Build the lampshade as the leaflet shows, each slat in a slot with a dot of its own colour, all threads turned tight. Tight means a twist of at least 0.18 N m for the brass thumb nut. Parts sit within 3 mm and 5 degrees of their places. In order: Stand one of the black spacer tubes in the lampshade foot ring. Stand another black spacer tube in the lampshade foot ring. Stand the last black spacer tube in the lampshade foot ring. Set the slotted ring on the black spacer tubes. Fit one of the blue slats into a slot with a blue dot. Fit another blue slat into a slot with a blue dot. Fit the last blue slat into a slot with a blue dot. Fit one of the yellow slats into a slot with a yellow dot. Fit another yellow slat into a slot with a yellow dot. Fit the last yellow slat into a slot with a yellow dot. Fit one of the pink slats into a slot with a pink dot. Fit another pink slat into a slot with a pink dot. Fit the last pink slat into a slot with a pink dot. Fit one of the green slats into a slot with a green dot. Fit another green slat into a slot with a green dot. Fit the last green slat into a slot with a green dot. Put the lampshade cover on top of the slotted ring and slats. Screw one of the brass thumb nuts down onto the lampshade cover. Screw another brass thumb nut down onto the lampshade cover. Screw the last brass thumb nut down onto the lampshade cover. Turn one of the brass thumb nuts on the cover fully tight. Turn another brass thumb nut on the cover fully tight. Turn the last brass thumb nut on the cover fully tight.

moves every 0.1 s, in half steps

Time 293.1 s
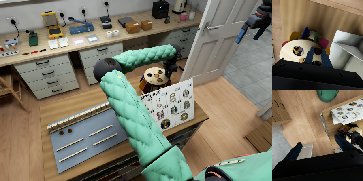C549 R649607438500600500405500469110e754573371 L561694458500600500540500408024e472609372

L499496498502522499500e513510509
L499496498502562499500
L499496498500596500500e508524507
L498496496500610500500e508522507
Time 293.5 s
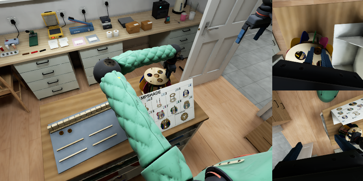C549 R649607438500600500405500469110e754574371 L561694458500600500503500400024e471610372

L500496496500612500500
L500496496500614500500e508524507
L498496496500614500500
L498496496500614500500e507518506
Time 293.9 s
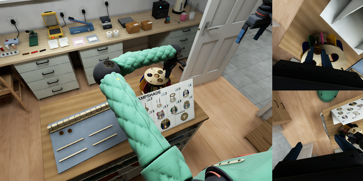C549 R649607438500600500405500469110e754573371 L562694458500600500430500428024e470613372

L497496497500614500500
L497496497502614499500e510516508
L497496499500614500500
L498498496500614500500
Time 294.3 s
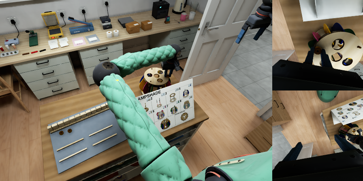C549 R649608438500600500405500469110e754574371 L562694458500600500400500500023e470614372

L498498496500614500500e510522508
L497498497500612500500
L497498497502616499500e510512507
L497498497502612499500
